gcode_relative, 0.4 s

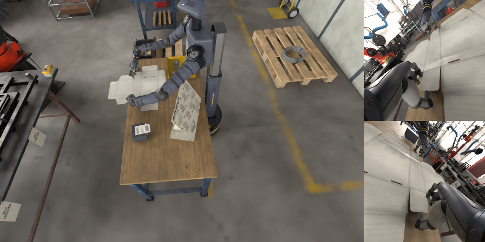R 622 -163 12, 8 21 -97, 34 91 22, 27, tips 18 18 107, 16 75 107, 6 44 74, -10 40 66, -21 39 60. L 616 195 10, 10 -20 -97, -41 88 -22, 26, tips 17 -18 107, 16 -75 108, 6 -44 74, -10 -40 66, -22 -39 60. Base. Camera 184 1219 1280, 2 -53 -85, -100 6 -6

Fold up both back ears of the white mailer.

T1 G91 G1 X-0.2 Y8.7 Z27.1 A7.6 B-2.7 C-0.4 S9.0
T2 G91 G1 X-0.1 Y-8.7 Z27.2 A-7.4 B-3.4 C0.4 S17.7
M100 (base) 0.0 0.0 0.1
